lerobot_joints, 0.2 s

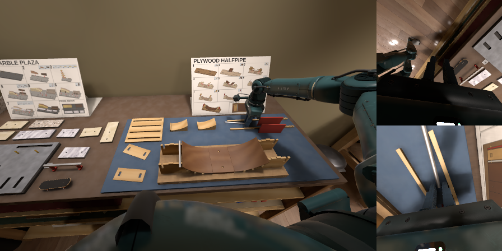R joints 91 53 -120 63 -75 65 -61, 526 -450 884, 0 0 -100, 93 -36 0, 15. L joints 64 101 -67 122 93 -85 -57, 303 444 1012, 0 0 -100, 98 19 0, 18. Torso joints 447. Base. Head -15 45. Camera 108 -21 1378, 68 -19 -71, -26 -96 0
{"right_j1.pos": 91.0, "right_j2.pos": 52.6, "right_j3.pos": -119.7, "right_j4.pos": 63.2, "right_j5.pos": -75.4, "right_j6.pos": 64.7, "right_j7.pos": -61.5, "right_grip.pos": 13, "left_j1.pos": 63.7, "left_j2.pos": 100.6, "left_j3.pos": -67.2, "left_j4.pos": 121.5, "left_j5.pos": 92.6, "left_j6.pos": -84.9, "left_j7.pos": -57.3, "left_grip.pos": 16, "t1.pos": 447.4, "forward.pos": 0.0, "left.pos": 0.0, "turn_left.pos": 0.0, "pan.pos": -15.3, "tilt.pos": 44.9}

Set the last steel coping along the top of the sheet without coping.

{"right_j1.pos": 91.0, "right_j2.pos": 52.6, "right_j3.pos": -119.7, "right_j4.pos": 63.2, "right_j5.pos": -75.4, "right_j6.pos": 64.7, "right_j7.pos": -61.5, "right_grip.pos": 0, "left_j1.pos": 63.7, "left_j2.pos": 100.6, "left_j3.pos": -67.2, "left_j4.pos": 121.5, "left_j5.pos": 92.6, "left_j6.pos": -84.9, "left_j7.pos": -57.3, "left_grip.pos": 16, "t1.pos": 447.4, "forward.pos": 0.0, "left.pos": -0.1, "turn_left.pos": 0.0, "pan.pos": -15.3, "tilt.pos": 44.9}
